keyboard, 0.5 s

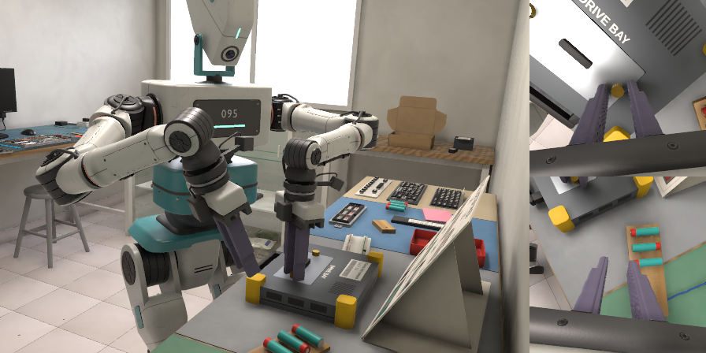R -15 340 771, 36 91 22, 51 0 -86, 28. L 86 433 956, 0 100 0, 45 0 -89, 28. Base. Camera 492, 1 23 97, 100 -5 0

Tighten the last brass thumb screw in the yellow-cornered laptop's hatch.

L> q11 x16
